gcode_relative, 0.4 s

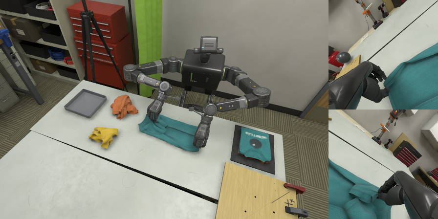R 552 -231 82, 24 -8 -97, 92 -30 26, 0, tips 15 40 125, 22 50 125, 5 50 126, -12 47 122, -28 49 109. L 630 57 56, 6 -1 -100, -99 15 -6, 23, tips 15 -29 124, 21 -66 125, 4 -68 125, -13 -68 122, -28 -70 109. Base. Camera 1304 6 1026, -66 -16 -73, -25 97 2

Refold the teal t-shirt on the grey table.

T2 G91 G1 X10.2 Y-4.5 Z-20.9 A-0.1 B0.7 C0.5 S26.1
T2 M100 (thumb) -0.1 8.8 3.1
T2 M100 (index) 0.0 -3.9 1.7
T2 M100 (middle) 0.0 -1.2 1.7
